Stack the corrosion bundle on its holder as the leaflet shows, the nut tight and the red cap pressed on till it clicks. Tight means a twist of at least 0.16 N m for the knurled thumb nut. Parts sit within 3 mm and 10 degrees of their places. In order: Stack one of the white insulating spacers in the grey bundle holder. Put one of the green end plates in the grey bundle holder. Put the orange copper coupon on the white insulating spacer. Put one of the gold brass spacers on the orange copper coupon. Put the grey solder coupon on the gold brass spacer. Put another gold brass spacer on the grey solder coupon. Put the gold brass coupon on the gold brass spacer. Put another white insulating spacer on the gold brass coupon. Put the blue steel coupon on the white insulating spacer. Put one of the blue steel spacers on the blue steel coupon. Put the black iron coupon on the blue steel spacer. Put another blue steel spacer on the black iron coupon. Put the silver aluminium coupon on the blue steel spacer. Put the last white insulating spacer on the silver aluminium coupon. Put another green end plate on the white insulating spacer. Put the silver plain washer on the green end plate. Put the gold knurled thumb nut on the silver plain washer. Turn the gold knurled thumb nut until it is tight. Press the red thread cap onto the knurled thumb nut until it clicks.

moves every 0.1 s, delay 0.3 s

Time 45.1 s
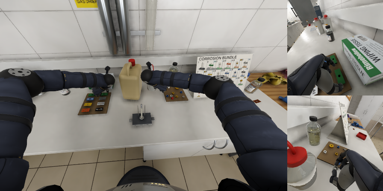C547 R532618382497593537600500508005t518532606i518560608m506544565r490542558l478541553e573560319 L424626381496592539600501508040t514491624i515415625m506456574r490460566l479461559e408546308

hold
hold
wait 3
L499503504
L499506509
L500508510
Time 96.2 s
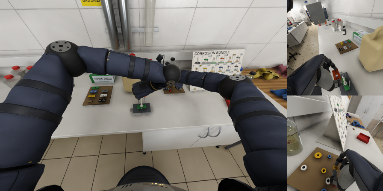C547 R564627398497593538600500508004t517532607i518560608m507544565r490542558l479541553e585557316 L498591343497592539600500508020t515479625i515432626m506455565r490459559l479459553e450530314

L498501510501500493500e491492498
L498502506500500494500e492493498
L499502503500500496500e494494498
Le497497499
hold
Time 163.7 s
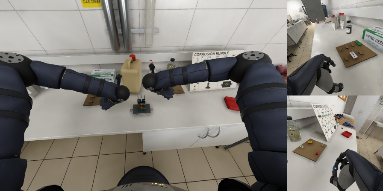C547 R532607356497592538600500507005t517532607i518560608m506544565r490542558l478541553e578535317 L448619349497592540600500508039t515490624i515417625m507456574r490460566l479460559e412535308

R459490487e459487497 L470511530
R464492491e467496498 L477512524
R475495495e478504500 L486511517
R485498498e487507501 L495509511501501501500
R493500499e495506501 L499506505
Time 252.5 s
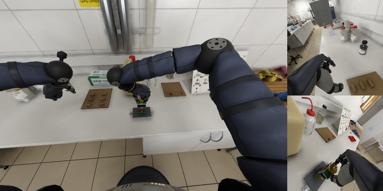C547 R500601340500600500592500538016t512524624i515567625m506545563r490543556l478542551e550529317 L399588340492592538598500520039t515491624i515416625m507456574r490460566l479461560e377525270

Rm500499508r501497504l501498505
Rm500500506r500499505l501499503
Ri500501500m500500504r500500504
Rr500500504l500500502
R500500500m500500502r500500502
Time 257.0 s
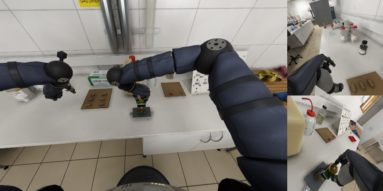C547 R499601340500600500592499538013t510526624i515565625m507545562r490543555l478542551e550530318 L399588340492592539598500520039t515491624i515416625m507456574r490460566l479461560e376525270

Rt512521494i503482494
Rt505509498i501492498
Rt500499500i500501500
Rt500498500i500502500
Rt501497500i500502500
Rt501496500i500503500
Rt502495500i500506500m500499504r500498504l500498502
Rt503497500i500505500m500499506l501498503
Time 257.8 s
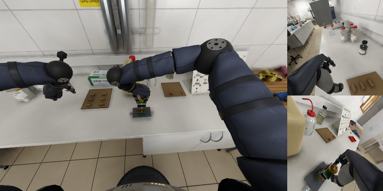C547 R499601340500600501592499538017t510524624i515568626m507545562r490543555l478542551e550530317 L399588340492592538598500520039t515491624i515416625m507456574r490460566l479461560e377525270

Rt503499500m500500506r500498507l501498506
Rm500500506r500500504
R501500500500499500500t501501500m500500506r500500504
R500500500500488500500i500499500l500500502
R500499501500474500500r500500502l500500502
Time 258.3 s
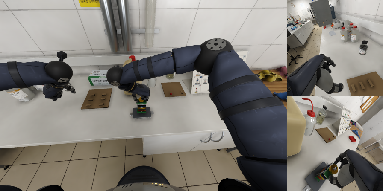C547 R499601340500600501592500538024t514520624i515574626m507544569r490541562l479539556e550530317 L399588340492592538598500520039t515491624i515416625m507456574r490460566l479461560e377525270

R500499501500465500500r500500502
R500499500500464500500
R500500499500475500500r500499501
hold
hold
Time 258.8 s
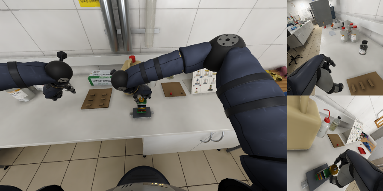C547 R499601341500600500570500571023t514520624i515573626m507544574r490541565l479539559e555527317 L399588340492592538598500520039t515491624i515416625m507456574r490460566l479461560e377525270

Rt501502501i500496500
Rt501504501i500494500
R501499500t501505500i500494500
Rt500506500i500493500
Rt500501500i500493500
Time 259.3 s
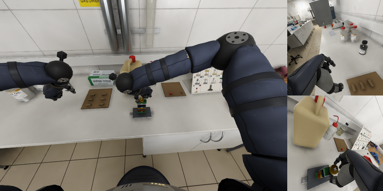C547 R499601341500600500559499581021t515521625i515571626m507544574r490540566l479539559e560526317 L399588340492592538598500520039t515491624i515416625m507456574r490460566l479461560e377525270

Rt500505499i500495499
R500500500t501514496i502487496m500500498r500500498l500500498
Rt502523493i504480492m500500497r500500497
Rt502525492i504477491m500500497r500500497l501500497
R500500500500505500500m500500497r500500497
R500500500500511500500i503478492m500500497r500500497l501501498
R500499500500514500500t502523493m500500497r500500497l501501498
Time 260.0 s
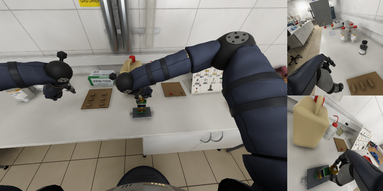C547 R499601341500600500559500581014t515525625i515565626m507544572r490540564l478539558e560526317 L399588340492592538598500520039t515491624i515416625m507456574r490460566l479461560e376525270

R500499500500515500500
R501500499500515500500t506523493m500500497r500500497l500500498
R501500499500515500500
R501499499500515500500t509524493m500500497r500501498l500500498
R500499499500515500500
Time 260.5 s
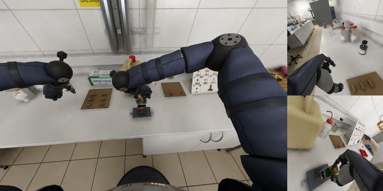C547 R499601341500600500573500568014t511525624i515565625m507544568r490540560l479540554e556527317 L399588340492592538598500520039t515491624i515416625m507456574r490460566l479461560e377525270

R500499499500515500500t511524493m500501498r499501499l500501499
R500499499500515500500e491499499
R499499500500510501500t513524493r500501499l500501499
hold
hold
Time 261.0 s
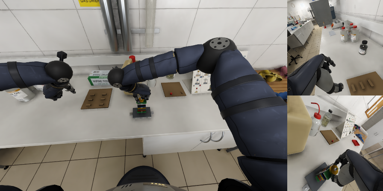C547 R499601341500600500589499546014t508526624i515565625m507544564r490541557l479540552e551529317 L399588340492592538598500520039t515491624i515416625m507456574r490460566l479461560e376525270

R499499502500501500500t514523493i504479493r499501499
hold
R499500500500500500500
hold
R499500502
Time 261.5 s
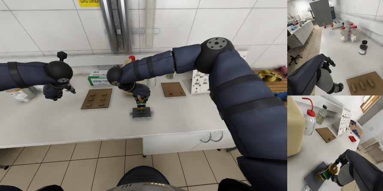C547 R499601340500600500592500538014t509526624i515565625m507545563r490542556l478541551e550529317 L399588340492592539598500520039t515491624i515416625m507456574r490460566l479461560e376525270

Rt513523493r500501500
Rt512522493
Rt506511498i500490497
Rt499500500i500501500r500499500
Rt500498500i500502500
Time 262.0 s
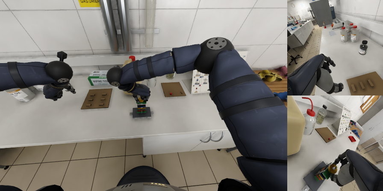C547 R500601340501600500592500538013t512526624i517565625m507545563r490543556l478541551e550529317 L399588340492592539598500520039t515491624i515416625m507456574r490460566l479461560e376525270

Rt501497500i501502500
Rt502497500i501503500
Rt502495500i500505500m500499503r500499502l500499501
Rt502497500i498505500m500499507r500497503l500499503
Rt503499500i498503500m499498507r500499506l500499503
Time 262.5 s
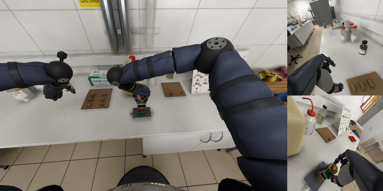C547 R499601340500600500592500538018t511523624i517568626m507545563r490542556l478541551e550529317 L399588340492592538598500520039t515491624i515416625m507456574r490460566l479461560e377525270

Rm499500506l501499506
Rm500500504r500499503l501499504
R500500500500491500500r500500502l500500503
R500499501501476500500m500500502r500500502l500500502
R500499502501466500500r500500502
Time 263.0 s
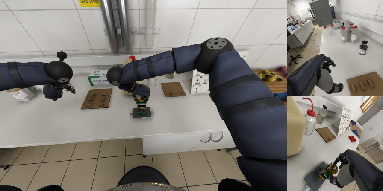C547 R499601340500600500592500538023t514520624i516573626m506543572r490540562l479539556e550529317 L399588340492592538598500520039t515491624i515416625m507456574r490460566l479461560e377525270

R500499501500463500500r500500502
R500500499500473500500
R500500499500488501500
R500500500
R499499500500500500500
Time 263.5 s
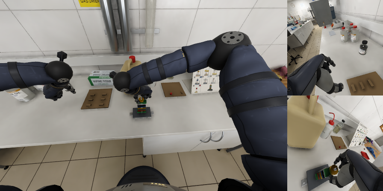C547 R499601341500600500563499578023t515520624i516573626m506543574r490540565l478539559e557526317 L399588340492592539598500520039t515491624i515416625m507456574r490460566l479461560e376525270

R500500500i499499500
Rt500504501i499494500
hold
Rt500505500i500493500
Rt500502500i500493500
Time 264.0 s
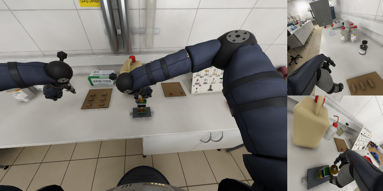C547 R499601341500600500558500581022t515520624i515573626m506543574r490540566l478539559e560525316 L399588340492592538598500520039t515491624i515416625m507456574r490460566l479461560e377525270

Rt500501499i500493499
Rt501508498i501493498
Rt502517496i503486495m500500497r500501498l501500498
Rt503525493i504479492r500500497
R499499500500504500500t502525493i503478492m500500497r500500497l501500497
R499499500500510500500i503478492m500500497r500500497
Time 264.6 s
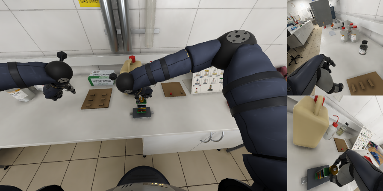C547 R499601341500600500559500581016t515524624i515565626m506543574r490540566l478539559e559525316 L399588340492592538598500520039t515491624i515416625m507456574r490460566l479461560e376525270

R500499500500513500500m500500497r500500497l500500498
R500499500500515500500t504524493m500500497r500500497l500500498
R500499499500515500500m500500497r500500497l500501498
R500499499500515500500
R501499499500515500500t509524493m500500497r500501498l500501498
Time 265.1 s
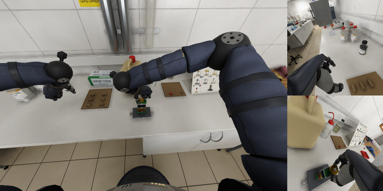C547 R499601341500600500570500571014t512525624i516565625m506543569r490540561l479539555e557526317 L399588340492592538598500520039t515491624i515416625m507456574r490460566l479461560e377525270

R500499499500515500500
R500499499500515500500
R500499499500515500500t513524493m500501498r500501499l500501499
R500499499500512500500
Rt517524493l500501499
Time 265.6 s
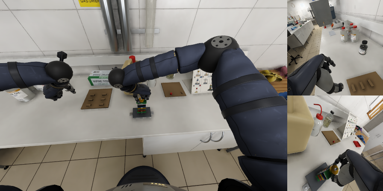C547 R499601341500600501587500549013t508526624i517565625m506544565r490541558l478541552e552528317 L399588340492592538598500520039t515491624i515416625m507456574r490460566l479461560e377525270

Rr499501499
hold
R499500501500500500500
hold
hold
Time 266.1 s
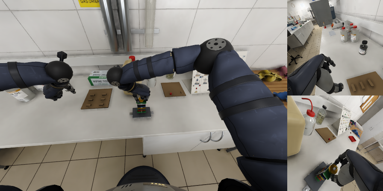C547 R499601340500600500592500538014t510526624i516565625m506545563r490542556l478542551e550529318 L399588340492592539598500520039t515491624i515416625m507456574r490460566l479461560e376525271

R499500502
Rt514524492r500501499
Rt508513497i501488497r500501500
Rt501501500i500499500r500499500
Rt500499500i500501500r500499500
Rt500497500i500502500
Rt501497500i500503500
Rt502495500i500505500m500499502r500500502l500499501
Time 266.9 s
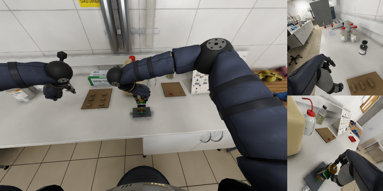C547 R500601340501600500592499538014t510525624i516566626m506545563r490542556l478542551e550529318 L399588340492592539598500520039t515491624i515416625m507456574r490460566l479461560e376525270

Rt503497500i500505499m500499506l501498503
Rt504498500r500499506l501498506
Rt503500500m500500506r500499504l500500504
Rm500500506l500500502
R500500500500493500500r500500502l500500502
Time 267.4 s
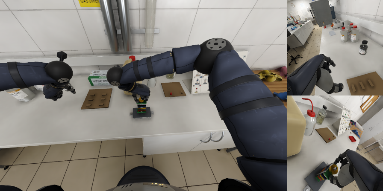C547 R499601340500600500593500538022t512520624i516572625m506544566r490542558l478541552e550529317 L399588340492592538598500520039t515491624i515416625m507456574r490460566l479461560e377525270

R500499501500479500500
R500499501500468500500r500500502
R500499500500463500500r500500502l501500501
R500499500500470500500r500500502
R501500500500485500500r500500502
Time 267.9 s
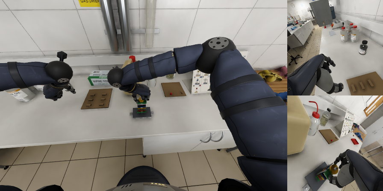C547 R499601341500600500586500551023t515520624i516573625m506543574r490541563l478540558e552528317 L399588340492592538598500520039t515491624i515416625m507456574r490460566l479461560e377525270

R500500500l500499501
hold
Rt500503500i499499500
Rt500504500i499497500
Rt501504500
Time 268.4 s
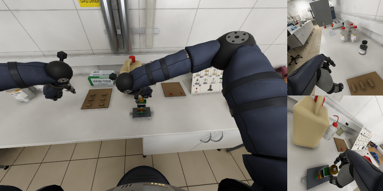C547 R499601341500600500559500581023t515520624i516573625m506543574r490541566l479540559e559525317 L399588340492592538598500520039t515491624i515416625m507456574r490460566l479461560e376525270

Rt500504500i500497500
Rt500499500i500497500
Ri500497500
Ri500497500
Ri500497500
Ri500497500
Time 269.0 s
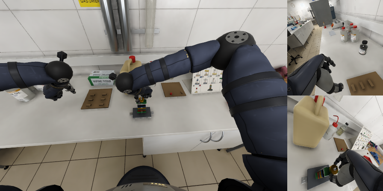C547 R499601341500600500559500581018t515523624i515569625m506543574r490540566l479539559e559525317 L399588340492592538598500520039t515491624i515416625m507456574r490460566l479461560e377525270

Ri500497500
Rt501504500
Rt501512498i501490497m500500498r500500498l500501498
Rt502520495i503482494m500500497r500500497l501500497
Rt502521494i504480493m500500497r500500497l501501497
Rt502522494i504479493m500500497r500500497l501501498
R500500500500505500500i503479493m500500497r500500497l501500498
R500500500500511501500m500500497r500500497l500500498
R500500500500514501500m500500497r500500497l500500498
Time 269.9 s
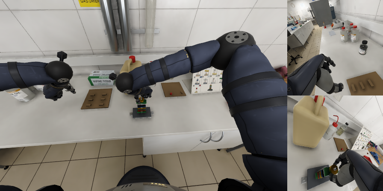C547 R499601341500600500559500581014t515525624i517565625m507543570r490540562l479540556e559525317 L399588340492592538598500520039t515491624i515416625m507456574r490460566l479461560e376525270

R500500500500515500500
R500500500500515499500t505522494m500500497r500501497l500501498
R500500500500515500500
R501500500500515500500
R501500499500515500500t510522494m500501498r500501499l500501499
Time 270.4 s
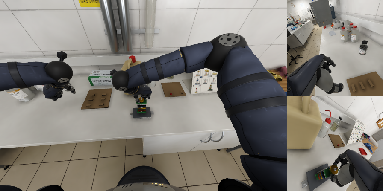C547 R499601341500600500575500566014t511526624i517565625m507544566r490540559l479540553e556527317 L399588340492592538598500520039t515491624i515416625m507456574r490460566l479461560e377525270

R500500499500515500500
R500500499500515500500t513522493m500501499r500501499
R500500499500510500500
Rt516523493r499501499
hold
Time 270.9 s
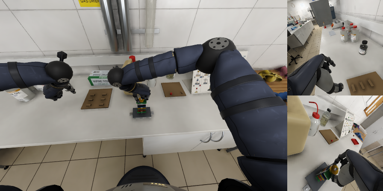C547 R499601341500600501590500543014t507526623i518565625m507544563r490542557l478542551e551529317 L399588340492592538598500520039t515491624i515416625m507456574r490460566l479461560e377525270

Rt509522494
R501499499500500500500
hold
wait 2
Rt507520494i501482494
Rt503509498i500492498
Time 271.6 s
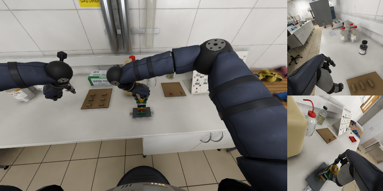C547 R499601341500600501592500538014t516526624i518565625m507545563r490543556l478542551e550530317 L399588340492592538598500520039t515491624i515416625m507456574r490460566l479461560e377525270

Rt500499500i500501500
Rt500498500i500502500
Rt501497500i500503500
Rt501497500i500503500
Rt500497500i500503500
R500500500m500499503r500499502l500499501
Ri499502500m500499506r501497503l501498505
Ri498502500m500500506r500498506l500499503
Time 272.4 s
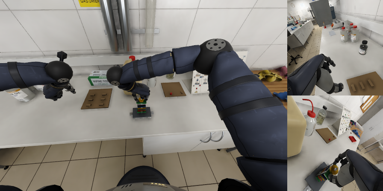C547 R499601341500600501592500538020t516522624i518569625m507545563r490543556l478542551e550530317 L399588340492592539598500520039t515491624i515416625m507456574r490460566l479461560e376525270

Ri498502500m500500506r500499504l501498503
Rm500500505l501498503
Ri499501500m500500504r500500502
Rr500500502l500500502
R500500499500495500500r500500502
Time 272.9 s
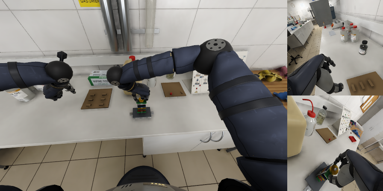C547 R499601341500600501592500538023t515520624i516572625m507544571r490540562l478539556e550530317 L399588340492592538598500520039t515491624i515416625m507456574r490460566l479461560e377525270

R501500498499487500500r500500502l500500501
R501500499499483500500r500500502l500500501
R501500499500482500500
R501500499500476500500
R500499500500469500500
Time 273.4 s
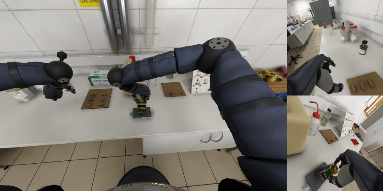C547 R499601341500600500587500549023t515520624i515573625m507544574r490540565l478538559e551529317 L399588340492592538598500520039t515491624i515416625m507456574r490460566l479461560e377525270

R500499500500475501500
R501500499
R500500500500498500500
R500500500
R500500500t500505500i500495500
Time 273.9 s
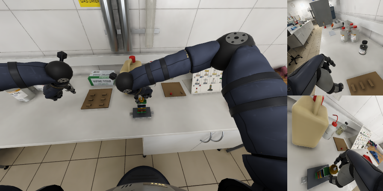C547 R499601341500600500559500581023t515520624i515573625m507544574r490540566l478539559e559526317 L399588340492592539598500520039t515491624i515416625m507456574r490460566l479461560e376525270

hold
Ri500495500
Rt500501500i500495500
Rt500499500i500495500
Rt500502499i500498499
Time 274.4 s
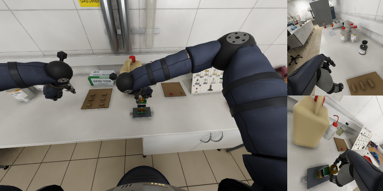C547 R499601340500600500559500581017t516524624i515569625m507544574r490540566l478539559e560526317 L399588340492592538598500520039t515491624i515416625m507456574r490460566l479461560e377525270

Rt500512497i501490497m500500499r500501499l501501499
Rt501520495i503482494m500500497r500500497l501501497
R500500499500502500500t502523494i504479493r500500497
R500500500500508500500m500500497r500500497l501500497
R500500500500512500500i503479493m500500497r500500497
R500500500500514500500m500500497l500500498
R500500500500515500500m500500497r500500497l500500498
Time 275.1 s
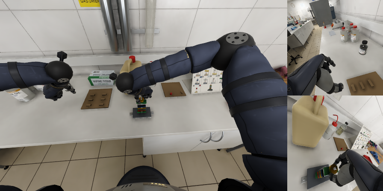C547 R499601340500600500561500579014t516526624i516566625m507544571r490540563l479540556e560526317 L399588340492592538598500520039t515491624i515416625m507456574r490460566l479461560e377525270

R500500500500515500500
R500500500500515500500t507522494m500500497r500501497l500501498
R500500500500515500500
R500500499500515500500t510522494m500500497
R501500499500515500500t512522494m500501498r500501499l500501499
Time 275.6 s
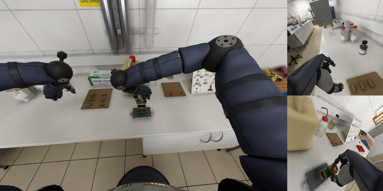C547 R499601340500600500580500560013t511526624i517566625m507544567r490540559l479540553e555528317 L399588340492592538598500520039t515491624i515416625m507456574r490460566l479461560e377525270

R501500499500513500500e491496498
R500499499500508500500t515522493r499501499l500501499
R499499501
hold
hold
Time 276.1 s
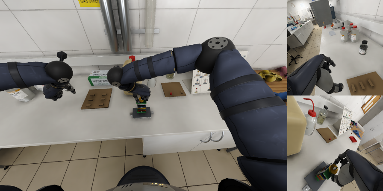C547 R499601340500600500592500539013t510527624i517565625m507545563r490542557l478541551e550529317 L399588340492592539598500520039t515491624i515416625m507456574r490460566l479461560e376525270

R500500501500500500500t514522494i501479493r500501499
hold
hold
R499500502
Rt510516495i501485495
